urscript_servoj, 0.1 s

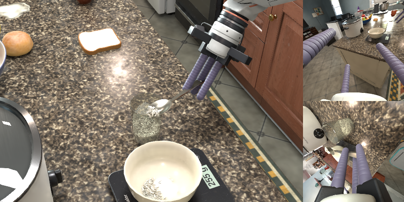R joints 131 8 -62 106 114 -88 -42, 523 -575 113, 58 21 -79, -47 -70 -53, 24. L joints 101 61 75 127 -2 12 87, 609 32 229, 57 -81 -12, -82 -57 0, 116. Torso joints 733. Camera 902 75 735, -29 -69 -66, -92 38 1
servoj([2.2877, 0.1368, -1.0878, 1.8516, 1.9881, -1.5291, -0.7268]) # right
rq_move(202) # right
servoj([1.7666, 1.0625, 1.3017, 2.2148, -0.0285, 0.2038, 1.5255]) # left
rq_move(0) # left
set_torso([0.733])

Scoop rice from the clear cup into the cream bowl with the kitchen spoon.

servoj([2.2841, 0.1047, -1.0524, 1.8476, 1.9688, -1.5590, -0.7554]) # right
rq_move(255) # right
